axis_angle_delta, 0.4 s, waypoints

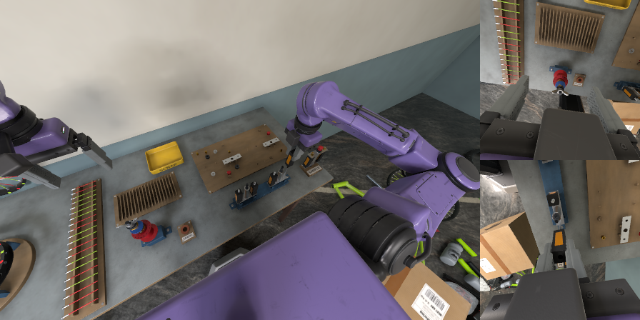R 330 -348 185, 0 0 -100, 100 2 0, 21. L 443 201 312, 0 0 -100, 0 -100 0, 94. Base. Head -27 55. Camera 115 -33 621, 52 -26 -82, -45 -89 0

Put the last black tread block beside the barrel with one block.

right position: -0.1 -0.2 -3.8; rotation: 0.00 0.01 1.00 1.2; gripper: 1.3
left position: 0.0 0.0 0.0
base: 0.0 0.0 0.0
